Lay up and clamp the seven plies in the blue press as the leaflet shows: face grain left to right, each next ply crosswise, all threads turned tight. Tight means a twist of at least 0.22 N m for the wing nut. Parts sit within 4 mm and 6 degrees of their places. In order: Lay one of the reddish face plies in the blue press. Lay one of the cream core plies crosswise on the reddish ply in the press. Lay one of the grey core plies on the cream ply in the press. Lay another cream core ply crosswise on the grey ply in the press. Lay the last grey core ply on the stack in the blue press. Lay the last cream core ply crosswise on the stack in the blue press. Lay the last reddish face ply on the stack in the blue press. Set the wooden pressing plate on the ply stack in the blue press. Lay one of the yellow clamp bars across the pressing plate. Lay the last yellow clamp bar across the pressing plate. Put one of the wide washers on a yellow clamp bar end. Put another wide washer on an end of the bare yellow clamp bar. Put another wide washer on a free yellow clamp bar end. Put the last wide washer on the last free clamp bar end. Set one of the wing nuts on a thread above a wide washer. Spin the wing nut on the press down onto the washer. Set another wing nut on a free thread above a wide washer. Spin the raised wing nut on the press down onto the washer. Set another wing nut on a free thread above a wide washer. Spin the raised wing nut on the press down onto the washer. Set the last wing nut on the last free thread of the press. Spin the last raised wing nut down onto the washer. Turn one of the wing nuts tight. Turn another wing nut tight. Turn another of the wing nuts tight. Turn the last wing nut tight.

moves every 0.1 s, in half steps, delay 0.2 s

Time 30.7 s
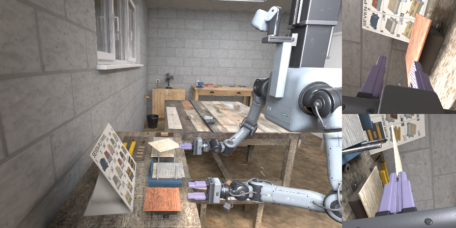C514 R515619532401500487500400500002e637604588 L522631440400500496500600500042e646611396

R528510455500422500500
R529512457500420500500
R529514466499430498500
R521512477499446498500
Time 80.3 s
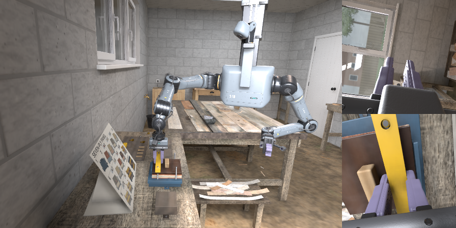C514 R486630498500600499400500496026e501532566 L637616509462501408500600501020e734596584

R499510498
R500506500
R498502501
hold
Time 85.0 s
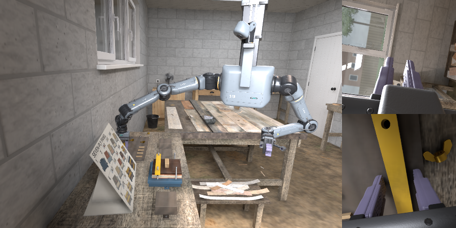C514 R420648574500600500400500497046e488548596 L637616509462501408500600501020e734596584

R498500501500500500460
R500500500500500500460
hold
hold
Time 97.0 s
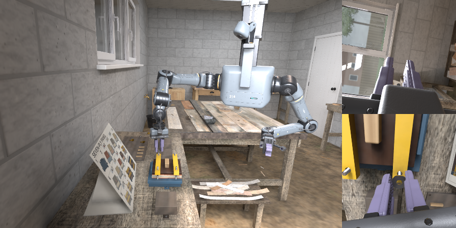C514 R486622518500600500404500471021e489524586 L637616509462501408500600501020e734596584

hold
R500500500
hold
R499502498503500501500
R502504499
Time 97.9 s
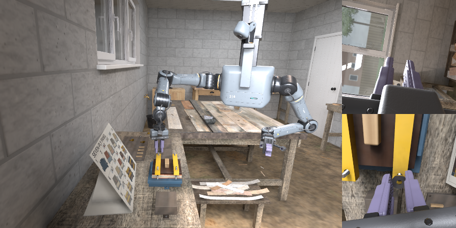C514 R486623518500600501404500471021e490525585 L637616509462501408500600501020e734596584

R498512501
R498510501
R500510500
R502512499
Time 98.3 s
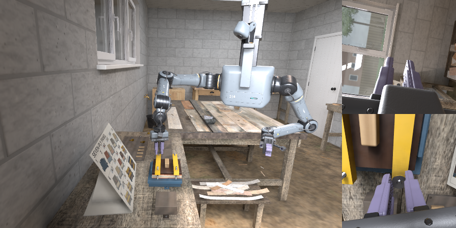C514 R486626518499600501404500471021e490526584 L637616509462501408500600501020e734596584

R500512500
R500508500
hold
hold
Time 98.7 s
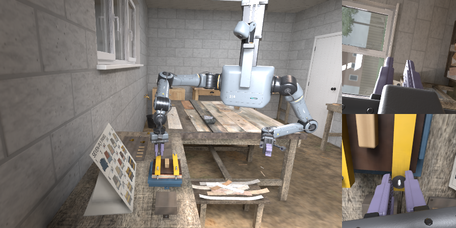C514 R486628518499600501404500471021e490527584 L637616509462501408500600501020e734596584

R500500500500500500513
hold
hold
hold
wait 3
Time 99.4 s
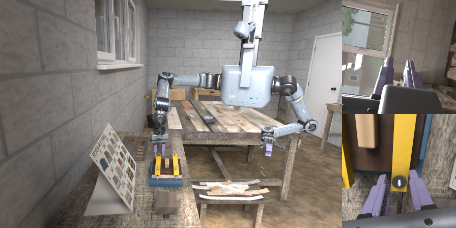C514 R486628518499600501404500471034e490527583 L637616509462501408500600501020e734596584

R500488500
R500468500500500500506
R491464517500514500500
R477472545500538500500
R460486577500564500500
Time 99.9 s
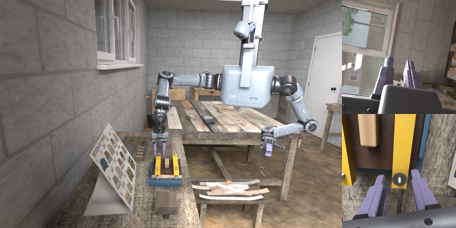C514 R486625518499600501404500471040e490526584 L637616509462501408500600501020e734596584

R450494599499584498500
R444502609499594498500
R443506612500596500500
R444506609500596500500
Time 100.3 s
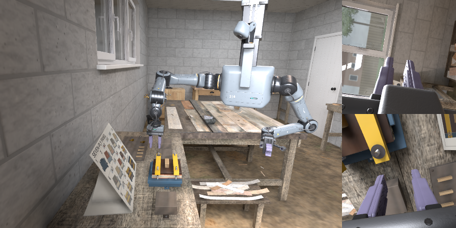C514 R478621533500600501401500515040e485526600 L637616509462501408500600501020e734596584

R445508611500596500500
R443510612500596500500
R442512610500596500500
R442512610500596500500
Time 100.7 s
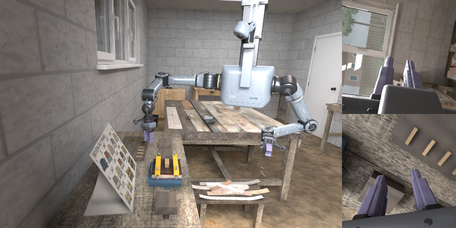C514 R465623557501600500437500577040e483530624 L637616509462501408500600501020e734596584

R442512610502596499500
R443514612503596501500
R444514609501596502500e522510556
R444516609500596500500e520514548
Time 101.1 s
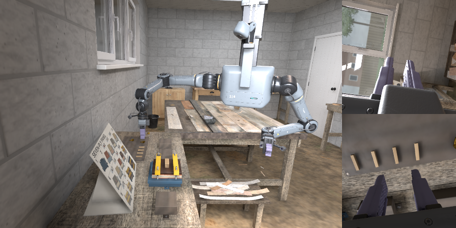C514 R453625582501600500505500600040e487532641 L637616509462501408500600501020e734596584

R442518610500596500500
R442518610501596502500
R443520612501596502500
R444524609501594502500
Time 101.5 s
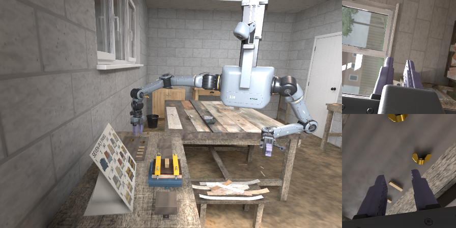C514 R440629606501600499571500570040e491534652 L637616509462501408500600501020e734597584

R446528608500592500500
R454528590500578500500
R467526560501554502500
R481520531501530502500
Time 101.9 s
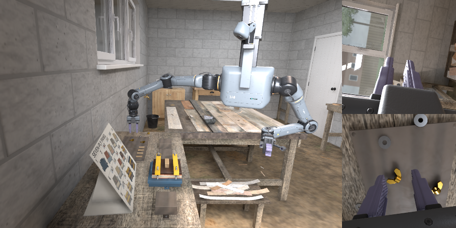C514 R428634631500600499600500505040e491534653 L637616509462501408500600501020e734597584

R493510513502512499500
R498504505
hold
R500500500501500502500
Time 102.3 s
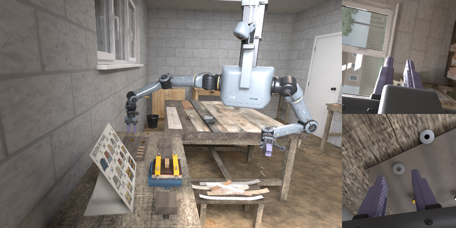C514 R423638640500600500598500478040e489535649 L637616509462501408500600501020e734597584

hold
hold
R499502498
R500518500
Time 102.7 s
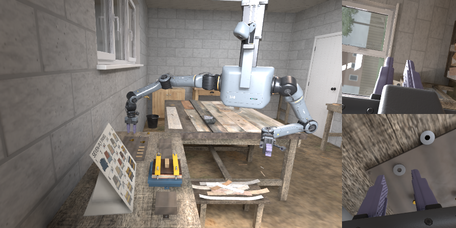C514 R423638640500600500597500478040e489535649 L637616509462501408500600501020e734597584

R500532500
R503536501
R500532500
R500528500
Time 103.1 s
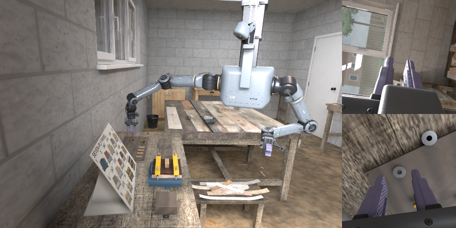C514 R423642640500600500598500478040e489536647 L637616509462501408500600501020e734597584

R500522500
R500512500
R501504502
hold
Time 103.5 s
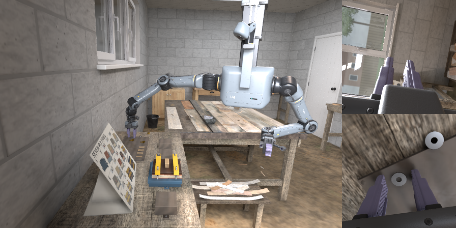C514 R423648640500600500598500478040e488537644 L637616509462501408500600501020e734597584

R501502502500500500460
hold
hold
hold
hold
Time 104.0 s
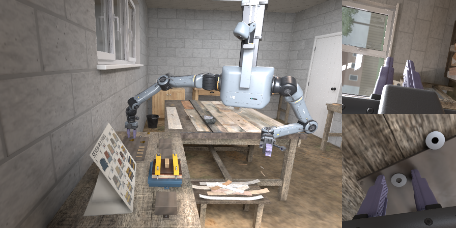C514 R423649639500600500598500478040e488537644 L636616509462501408500600501020e734597584

hold
hold
hold
hold
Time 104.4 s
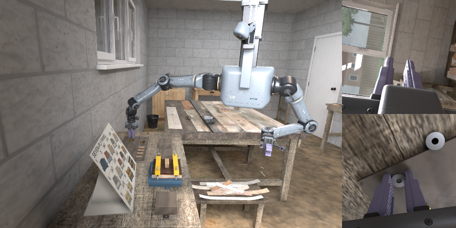C514 R423649640500600500598500478022e488537644 L636616509462501408500600501020e734597584

hold
R502484499
R505466493
R521460468
R542464440
R559466417
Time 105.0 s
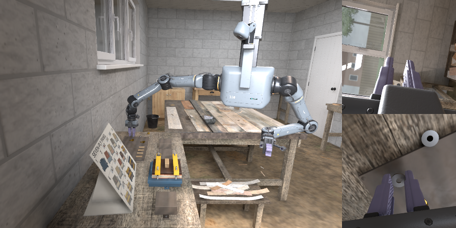C514 R424644638500600500597500478022e488536646 L637616509462501408500600501020e734597584

R568468405
R572470398
R572472398
R573474397
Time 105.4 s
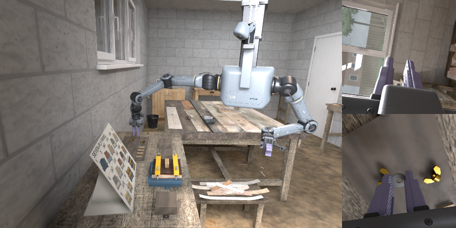C514 R437636620499600500598501478022e492534655 L637616509462501408500600501020e734597584

R573476397
R573478397
R572478398
R572478398
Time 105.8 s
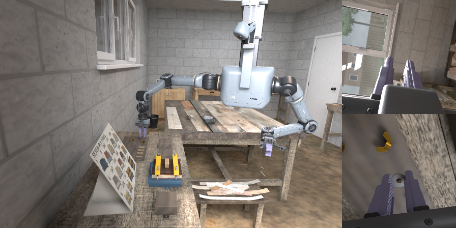C514 R453631597499600500598501478022e491533654 L637616509462501408500600501020e734597584

R573480397
R573480397
R573480397
R572482396e482490414
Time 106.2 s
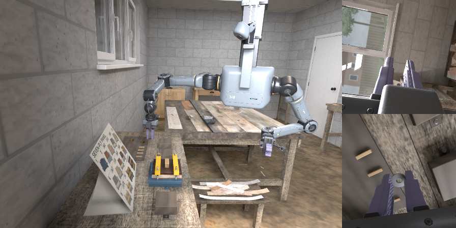C514 R469626575500600500598500478022e487533643 L637616509462501408500600501020e734597584

R572482396e488486404
R571482397e490486400
R572486398e497490396
R575486396e508480390
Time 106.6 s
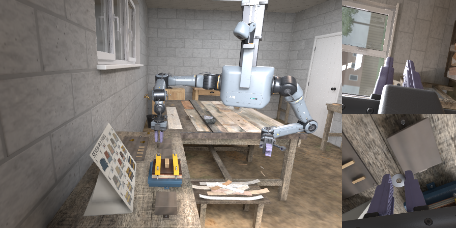C514 R485622552500600500598500478022e483531624 L637616509462501408500600501020e734596584

R575490396e518468385
R567494406e527464391
R557500418e529474408
R537510447e522496440
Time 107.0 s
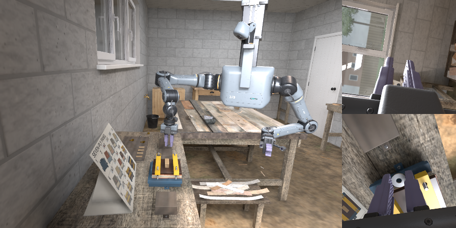C514 R502619529500600500598500478022e485526599 L637616509462501408500600501020e734597584

R517518477
R504516495
R500508500
hold
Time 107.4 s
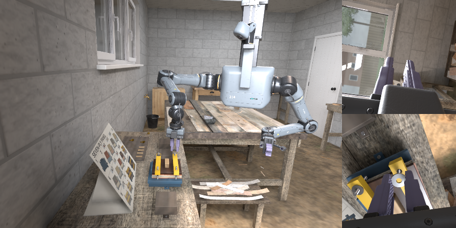C514 R509622520500600500598500478022e490524585 L637616509462501408500600501020e734597584

hold
R500500500
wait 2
R500502500
R500504500
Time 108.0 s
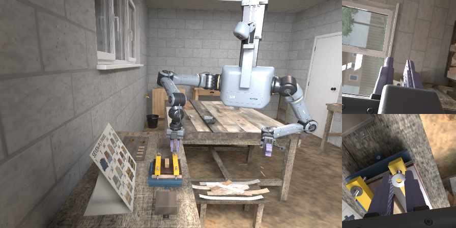C514 R509622520500600500598500478022e490525584 L637616509462501408500600501020e734597584

R500508500
R500510500
R500512500
R500512500
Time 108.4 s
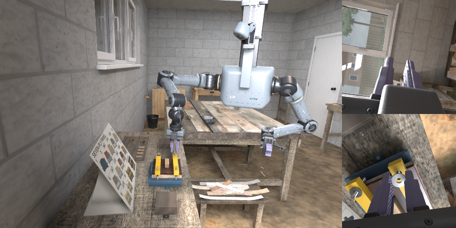C514 R509623520500600500598500478022e490525584 L637616509462501408500600501020e734597584

R498512501
R498510501
R500510500
R500510500
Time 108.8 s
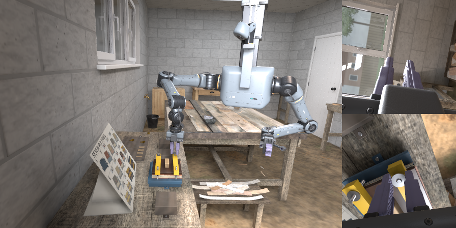C514 R508626520500600500598500478022e490527584 L637616509462501408500600501020e734597584

R500512500
R500510500
hold
hold
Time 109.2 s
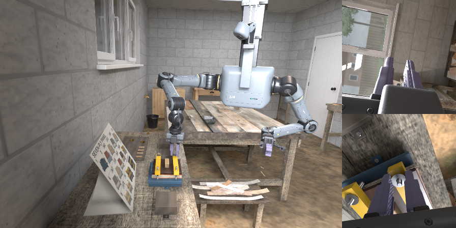C514 R508628520500600500598500478022e490528583 L637616509462501408500600501020e734597584

R500500500500500500512
hold
hold
hold
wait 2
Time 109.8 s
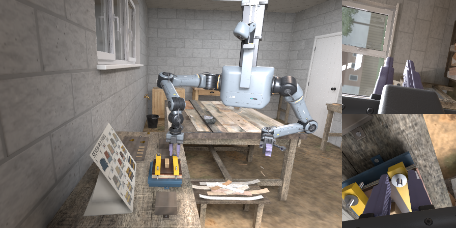C514 R508628520500600500598500478033e490528583 L637616509462501408500600501020e734597584

R502498499
R502480499
R498464505500500500506
R483468530497498502500
R465482561492496502500
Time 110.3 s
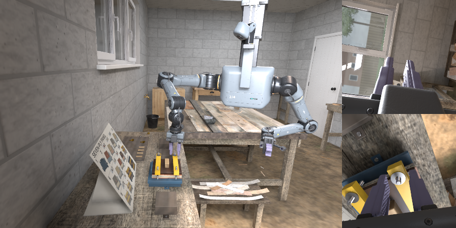C514 R509626520500600500598500478034e490527584 L637616509462501408500600501020e734597584

R450498592491496500500e468498619
R440506609489494501500
R438510615488494502500
R439512616488494502500
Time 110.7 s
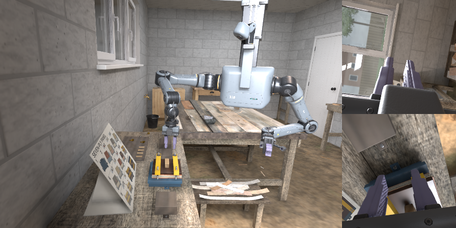C514 R500623535499600494598500481040e485526600 L637616509462501408500600501020e734597584

R439514616488494502500
R439516616488494502500
R438516615488494502500
R438516615488494502500
